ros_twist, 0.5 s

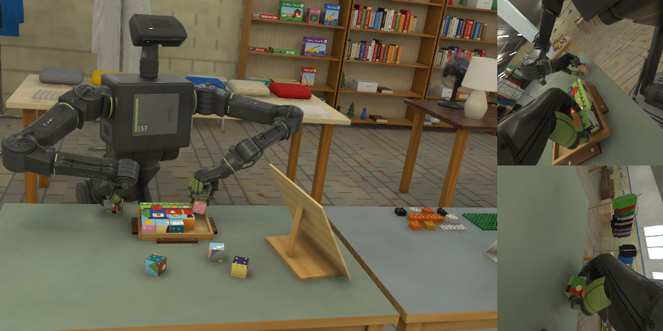R 222 -189 25, -38 45 -81, -76 -65 0, 23, tips 15 20 124, 15 73 125, 6 43 74, -10 40 66, -21 39 60. L 353 53 66, 1 -19 -98, 34 92 -18, 22, tips 15 -21 125, 15 -72 125, 6 -43 70, -10 -41 62, -21 -40 56. Base. Camera 1723 -720 742, -78 54 -33, 53 84 11

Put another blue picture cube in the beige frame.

right_twist: {linear: {x: 0.002, y: -0.002, z: 0.013}, angular: {x: -0.22, y: -0.18, z: 0.01}}
right_gripper: {position: 0.007}
right_thumb: {thumb_x: 0.000, thumb_y: 0.005, thumb_z: 0.000}
right_index: {index_x: 0.000, index_y: -0.002, index_z: 0.000}
right_middle: {middle_x: 0.001, middle_y: 0.000, middle_z: -0.006}
right_ring: {ring_x: 0.000, ring_y: 0.000, ring_z: -0.006}
right_little: {little_x: 0.000, little_y: 0.000, little_z: -0.005}
left_twist: {linear: {x: -0.006, y: 0.000, z: -0.009}, angular: {x: 0.00, y: 0.00, z: 0.00}}
left_gripper: {position: 0.022}
left_thumb: {thumb_x: 0.000, thumb_y: 0.011, thumb_z: 0.001}
left_index: {index_x: -0.001, index_y: -0.011, index_z: 0.001}
left_middle: {middle_x: 0.000, middle_y: 0.000, middle_z: 0.000}
left_ring: {ring_x: 0.000, ring_y: 0.000, ring_z: 0.000}
left_little: {little_x: 0.000, little_y: 0.000, little_z: 0.000}
cmd_vel: {linear: {x: 0.000, y: 0.000}, angular: {z: 0.000}}
